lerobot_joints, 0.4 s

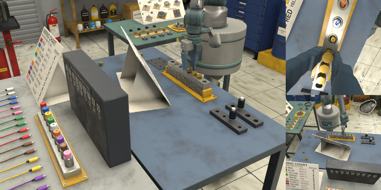R joints -38 33 125 1 22 -53, 367 262 104, -2 -1 -100, -100 0 2, 25. Torso joints 305. Base. Camera 1207 1337 726, -40 -77 -50, -88 47 -2
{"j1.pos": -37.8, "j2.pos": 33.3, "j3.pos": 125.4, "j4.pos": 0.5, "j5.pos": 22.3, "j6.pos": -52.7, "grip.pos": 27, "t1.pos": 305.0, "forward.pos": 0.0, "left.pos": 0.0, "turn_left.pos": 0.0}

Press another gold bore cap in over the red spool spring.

{"j1.pos": -36.9, "j2.pos": 33.7, "j3.pos": 126.7, "j4.pos": 5.3, "j5.pos": 18.9, "j6.pos": -58.1, "grip.pos": 0, "t1.pos": 305.0, "forward.pos": 0.2, "left.pos": -0.2, "turn_left.pos": 0.0}
